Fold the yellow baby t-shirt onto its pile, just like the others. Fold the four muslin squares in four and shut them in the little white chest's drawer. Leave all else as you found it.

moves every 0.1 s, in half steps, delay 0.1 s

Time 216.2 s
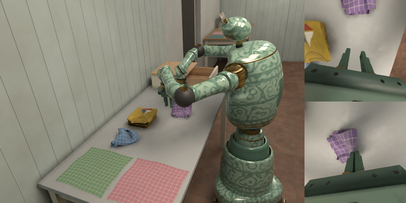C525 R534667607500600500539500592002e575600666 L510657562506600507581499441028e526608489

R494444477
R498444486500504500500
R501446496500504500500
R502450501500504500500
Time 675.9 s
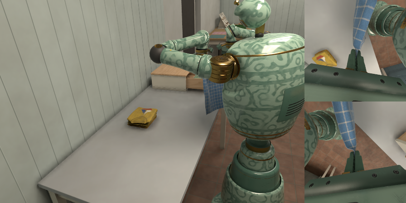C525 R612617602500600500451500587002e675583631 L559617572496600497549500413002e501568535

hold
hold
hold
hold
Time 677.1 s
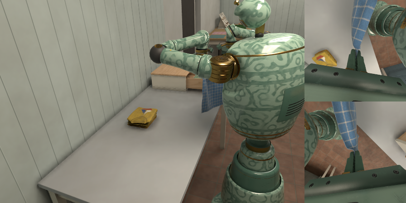C525 R612617602500600500451500587002e675583631 L559617572496600497549500413002e501568535

hold
hold
hold
hold
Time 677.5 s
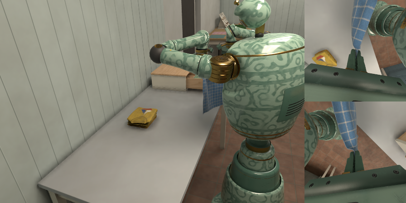C525 R612617602500600500451500587002e675583631 L559617572496600497549500413002e501568535

hold
hold
hold
hold
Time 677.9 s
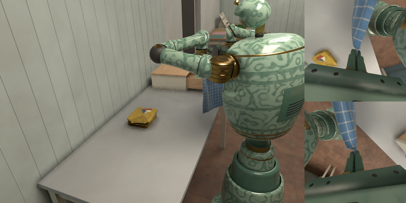C525 R612617602500600500451500587002e675583631 L559617572496600497549500413002e501568535

hold
hold
hold
hold
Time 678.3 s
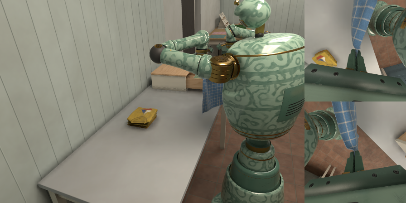C525 R612617602500600500451500587002e675583631 L559617572496600497549500413002e501568535

hold
hold
hold
hold
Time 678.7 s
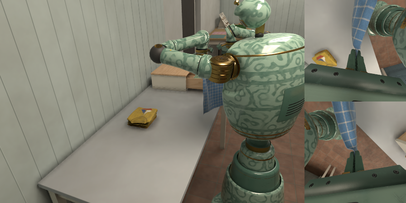C525 R612617602500600500451500587002e675583631 L559617572496600497549500413002e501568535

hold
hold
hold
hold
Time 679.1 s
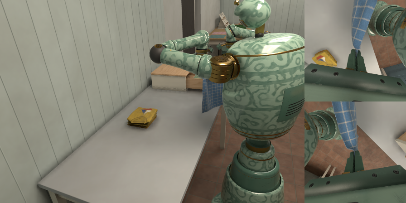C525 R612617602500600500451500587002e675583631 L559617572496600497549500413002e501568535

hold
hold
hold
hold
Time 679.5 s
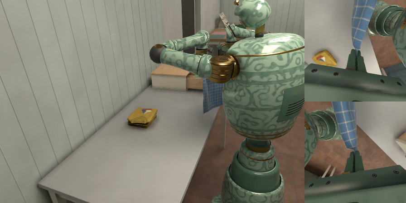C525 R612617602500600500451500587002e675583631 L559617572496600497549500413002e501568535

hold
hold
hold
hold
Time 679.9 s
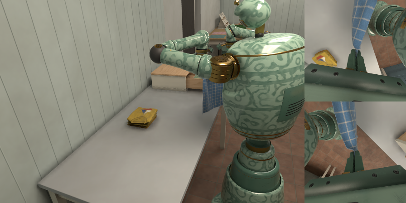C525 R612617602500600500451500587002e675583631 L559617572496600497549500413002e501568535

hold
hold
hold
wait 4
R503508495 L501508496
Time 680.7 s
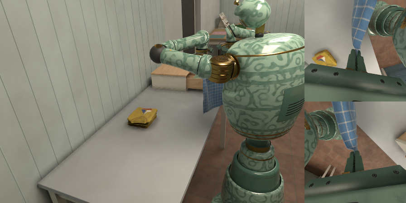C525 R612617602500600500451500587002e675583631 L559617572496600497549500413002e501568535

R504516493501500498500 L504516493499500502500
R507522494503500495500 L504522493497500505500
R505526496503500495500 L502524493497500505500
R503528497503500495500 L501528496497500505500
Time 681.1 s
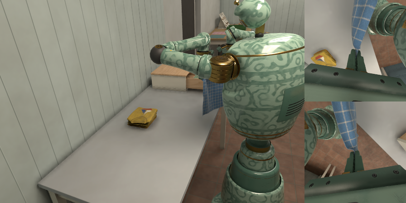C525 R613621601502600501451500587002e675584631 L560621571493600496549500413002e502569537

R502528499505500495500 L500528500497500505500
R496526507505500495500 L496526507497500505500
R492524515503500495500 L492524515498500507500
R487522520502500493500 L487522520498500507500
